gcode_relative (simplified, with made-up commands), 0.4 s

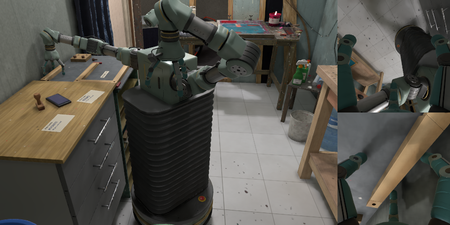R 373 -747 943, 6 -7 -100, 69 -72 9, 110, tips 0 -63 147, 55 32 147, -55 31 146. L 274 358 1211, 0 0 -100, 68 -74 0, 142, tips 0 82 147, 71 -41 147, -71 -41 147. Base. Camera 806 1034 1599, -52 -68 -51, -79 62 -2

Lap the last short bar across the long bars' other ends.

T1 G91 G1 X0.0 Y0.0 Z0.0 A0.0 B0.0 C0.0 S79.8
T1 M100 (thumb) 0.0 10.9 0.0
T1 M100 (index) -13.7 -8.1 0.0
T1 M100 (middle) 14.9 -8.2 0.0
